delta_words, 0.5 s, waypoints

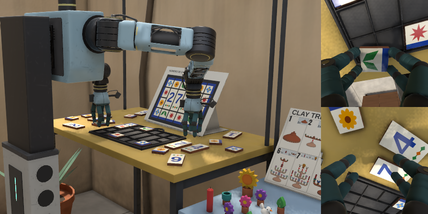R 130 385 1542, 0 100 0, -33 0 -94, 62, tips 19 -39 131, 19 39 131, -19 39 131, -19 -39 131. L -254 387 1695, 0 100 1, 45 1 -89, 45, tips 19 30 130, 19 -31 131, -19 -30 131, -19 31 131. Base. Camera 442, 0 19 98, 100 -1 0

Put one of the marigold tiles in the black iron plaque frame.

R right 62 away 10 ccw 9 close 1t500499500i500500500m500500500r500499500 L right 88 near 86 cw 44 close 15t500491498i500516497m500515497r500484497 B500500500
